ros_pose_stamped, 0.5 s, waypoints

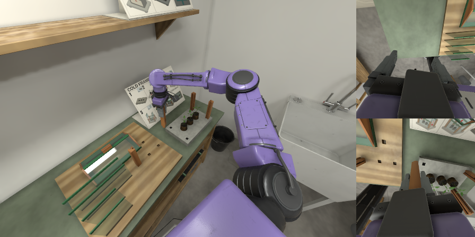R 583 -291 194, 0 0 -100, 56 -83 0, 27. L 400 440 380, 0 0 -100, 0 -100 0, 94. Base. Head -37 46. Camera 115 -48 685, 56 -42 -72, -60 -80 0
right_pose: {position: {x: 0.5829, y: -0.2911, z: 0.1940}, orientation: {x: -0.956, y: -0.294, z: -0.001, w: 0.001}}
right_gripper: {position: 0.0274}
left_pose: {position: {x: 0.4003, y: 0.4403, z: 0.3802}, orientation: {x: 1.000, y: 0.000, z: 0.000, w: 0.000}}
left_gripper: {position: 0.0940}
base: {forward: 0.0000, left: 0.0000, turn_left: 0.000}
head: {pan: -0.644, tilt: 0.800}

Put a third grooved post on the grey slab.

right_pose: {position: {x: 0.5792, y: -0.3362, z: 0.1830}, orientation: {x: -0.994, y: -0.113, z: 0.002, w: -0.001}}
right_gripper: {position: 0.0000}
left_pose: {position: {x: 0.4004, y: 0.4404, z: 0.3803}, orientation: {x: 1.000, y: 0.000, z: 0.000, w: 0.000}}
